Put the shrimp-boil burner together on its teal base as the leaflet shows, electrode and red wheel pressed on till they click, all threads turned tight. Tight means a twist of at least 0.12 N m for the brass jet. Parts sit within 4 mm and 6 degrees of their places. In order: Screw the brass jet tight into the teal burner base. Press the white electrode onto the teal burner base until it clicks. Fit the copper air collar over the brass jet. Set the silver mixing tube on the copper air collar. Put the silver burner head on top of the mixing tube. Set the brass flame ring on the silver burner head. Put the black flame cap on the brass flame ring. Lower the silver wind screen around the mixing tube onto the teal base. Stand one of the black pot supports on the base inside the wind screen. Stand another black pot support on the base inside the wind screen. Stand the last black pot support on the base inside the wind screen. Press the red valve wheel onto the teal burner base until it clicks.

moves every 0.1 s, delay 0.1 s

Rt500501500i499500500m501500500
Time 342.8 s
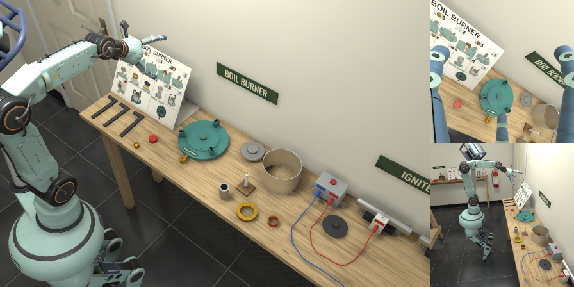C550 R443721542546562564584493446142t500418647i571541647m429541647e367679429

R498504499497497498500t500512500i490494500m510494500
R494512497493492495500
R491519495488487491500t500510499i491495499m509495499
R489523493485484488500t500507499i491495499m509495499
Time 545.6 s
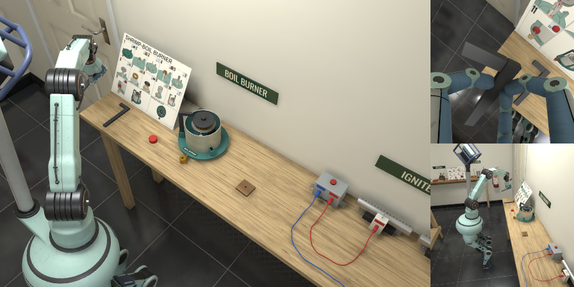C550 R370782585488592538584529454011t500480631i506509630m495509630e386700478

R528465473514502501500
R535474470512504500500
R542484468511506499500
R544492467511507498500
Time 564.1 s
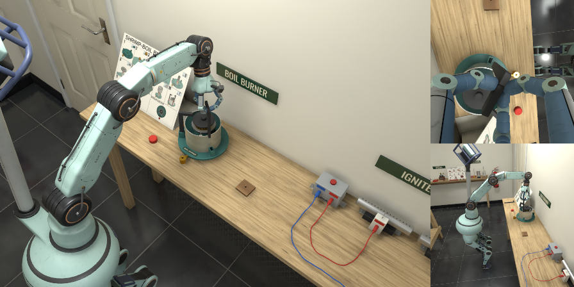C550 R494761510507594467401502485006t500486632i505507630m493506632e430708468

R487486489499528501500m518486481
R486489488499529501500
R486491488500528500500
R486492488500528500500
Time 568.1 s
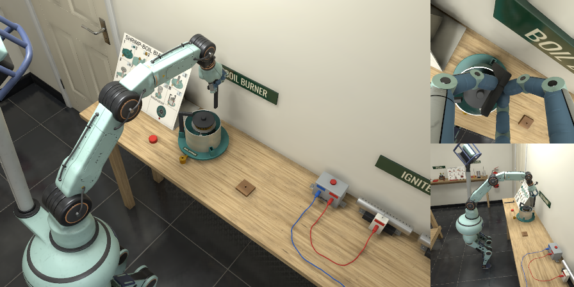C550 R503764548518594530580503441006t500485632i505507630m493505632e431709468

hold
hold
R500505499500499499500
R501513500500498499500
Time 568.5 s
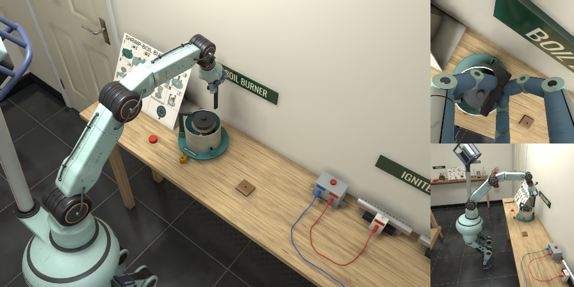C550 R503765548519594529581502441006t500485632i505507630m492505632e430708468

R501522501
R501529500500498500500
R500528500
R500523500
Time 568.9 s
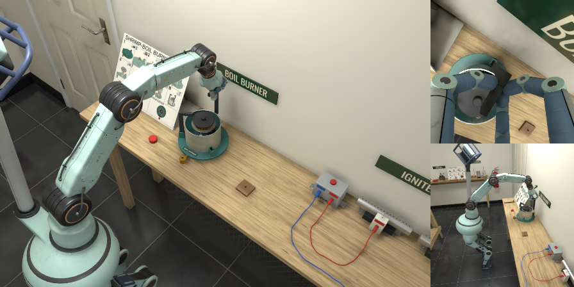C550 R504776549518594530582502443006t500485632i505507630m492505632e431709468

R500516500
R500510499
hold
hold
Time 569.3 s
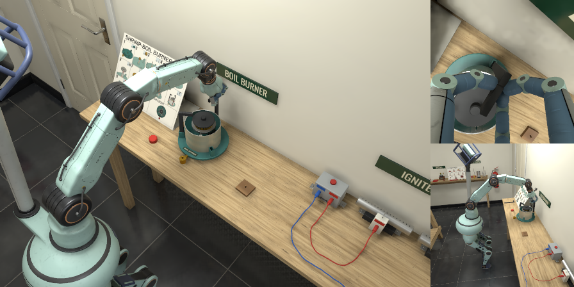C550 R504782549518594530582502443006t500485632i505507630m492505632e431710469

R499499500
hold
Ri486488484m516485481
R500499500501499499500
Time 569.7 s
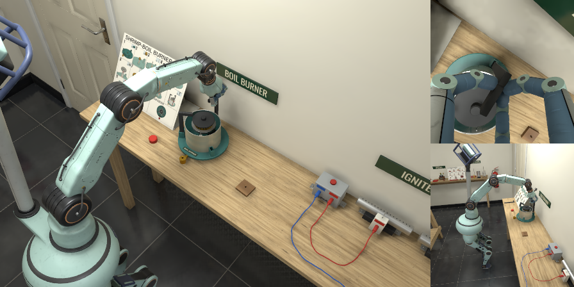C550 R504782549518594530582502443006t500485632i505507630m492505632e431710469

R500499501
R500499501501499500500
hold
hold
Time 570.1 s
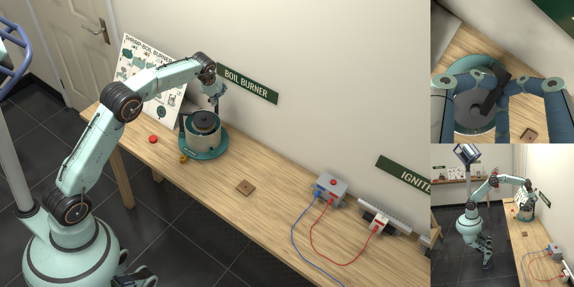C550 R504782549518593531583502444006t500485632i505507630m492505632e431709468

hold
R499500499
R498501498
R499502498
R499503499
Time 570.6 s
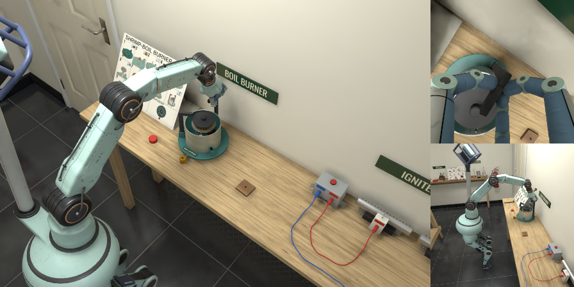C550 R503782548518593531583502444006t500485632i505507630m492505632e431709468

R500504500
R500504500
R500505500
R500505500
